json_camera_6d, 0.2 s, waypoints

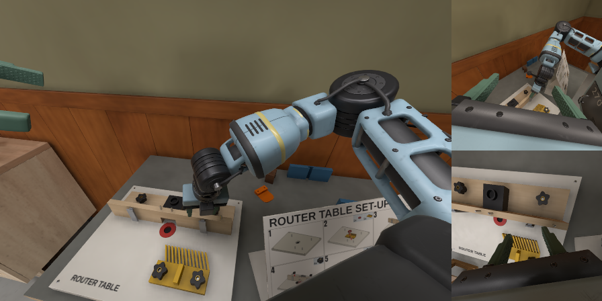R -70 179 496, -19 67 72, 97 0 25, 60. L -262 -71 217, 74 2 67, 49 65 -57, 110. Base. Camera 592, 0 -82 -57
{"right": {"position": [-0.070, 0.179, 0.496], "rotation": [-0.169, -0.743, 0.647, 0.968, 0.000, 0.252], "gripper": 0.060}, "left": {"position": [-0.262, -0.071, 0.217], "rotation": [0.451, -0.756, -0.474, 0.495, 0.654, -0.572], "gripper": 0.110}, "base": [0.000, 0.000, 0.000]}

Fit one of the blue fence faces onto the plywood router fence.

{"right": {"position": [-0.028, 0.153, 0.524], "rotation": [0.021, -0.771, 0.636, 0.981, 0.137, 0.134], "gripper": 0.066}, "left": {"position": [-0.261, -0.072, 0.217], "rotation": [0.452, -0.756, -0.474, 0.494, 0.654, -0.572], "gripper": 0.110}, "base": [0.000, 0.000, 0.000]}
